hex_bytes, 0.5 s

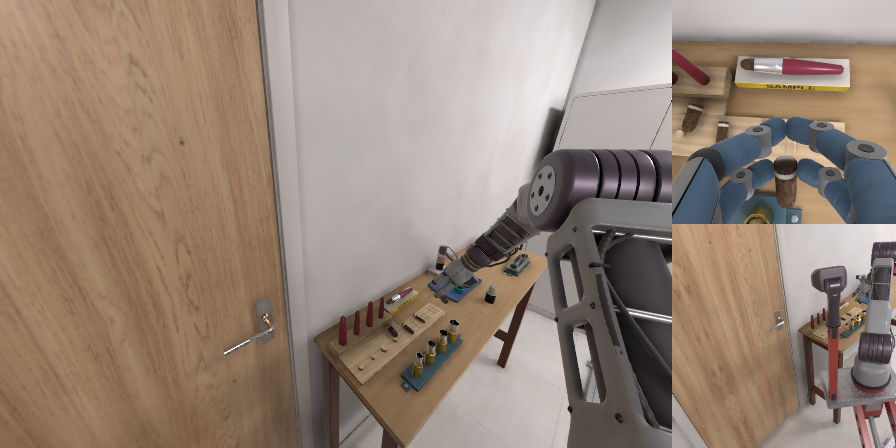R 349 479 657, -39 85 36, 73 5 68, 0, tips 18 -4 146, 18 8 146, -18 16 146, -18 -15 146. Base. Camera 617, 0 34 94, 100 0 0

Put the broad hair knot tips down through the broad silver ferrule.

6F761F6D2878C5976AFFF8007F37F6800800800800800800800800800800800800
